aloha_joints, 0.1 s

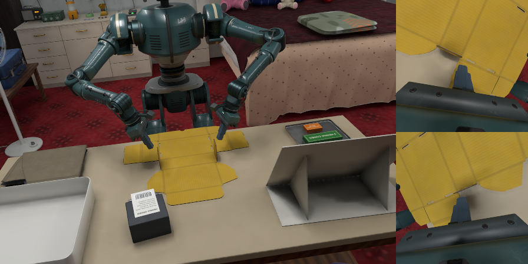R joints 60 37 -69 84 83 -77 -38, 506 -137 890, -2 35 -94, 98 -17 -9, 0. L joints 82 44 -107 93 97 -50 -33, 477 146 869, 4 -37 -93, -98 -22 5, 0. Torso joints 443. Base. Camera 1644 -45 1593, -86 8 -51, 13 99 -8
[1.428, 0.762, -1.870, 1.631, 1.693, -0.874, -0.570, 0.00, 1.048, 0.645, -1.199, 1.469, 1.440, -1.341, -0.668, 0.00, 0.443, 0.000, 0.000, 0.000]

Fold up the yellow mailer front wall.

[1.473, 0.813, -1.944, 1.879, 1.446, -0.869, -0.305, 0.00, 1.077, 0.608, -1.258, 1.572, 1.352, -1.404, -0.551, 0.00, 0.443, 0.000, 0.000, 0.000]
